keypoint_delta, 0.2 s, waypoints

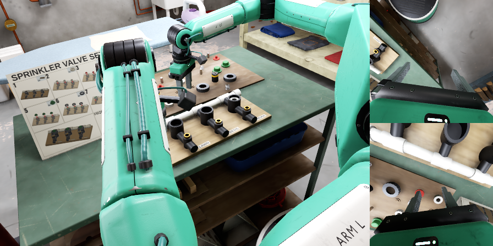R -45 541 923, 0 100 -1, -48 -1 -88, 54. L -105 388 401, 0 100 0, -37 0 -93, 110. Base. Camera 629, -5 61 79, 100 8 0

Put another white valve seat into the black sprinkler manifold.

R457511513488500506508500497 L500501500
